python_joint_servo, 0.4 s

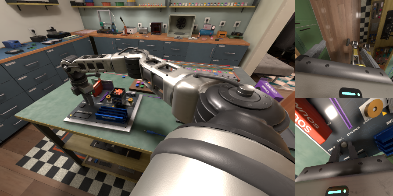R joints 86 28 -93 53 -90 84 113, 589 -244 49, 0 0 -100, -100 -3 0, 26. L joints 135 68 -105 94 -71 115 -151, 380 384 317, 0 0 -100, 0 -100 0, 110. Torso joints 415. Base. Head -55 40. Camera 89 -70 438, 44 -63 -64, -82 -57 0
right.servo_j([1.503, 0.497, -1.628, 0.929, -1.566, 1.463, 1.979])
right.gripper.move(0.026)
left.servo_j([2.359, 1.185, -1.836, 1.646, -1.232, 2.013, -2.642])
left.gripper.move(0.110)
torso.move(0.415)
base.move(0.000, 0.000, 0.000)
head.move(-0.958, 0.697)

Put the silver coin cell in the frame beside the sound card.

right.servo_j([1.507, 0.498, -1.627, 0.931, -1.565, 1.467, 1.980])
right.gripper.move(0.000)
